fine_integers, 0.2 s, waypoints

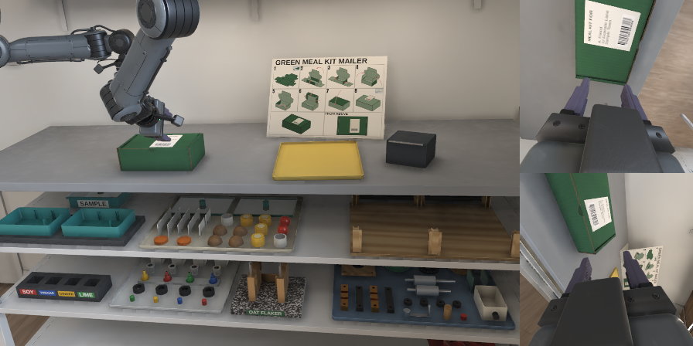R 245 -148 168, 77 40 -50, 44 22 87, 60. L 300 60 188, 0 0 -100, -89 -46 0, 60. Base. Camera -644 -1193 534, 73 58 -36, 60 -79 -6
24464,-14794,16751,12229,19974,11616,6024,30038,5975,18779,26829,-16283,15,5959,0,0,0

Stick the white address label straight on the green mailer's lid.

done
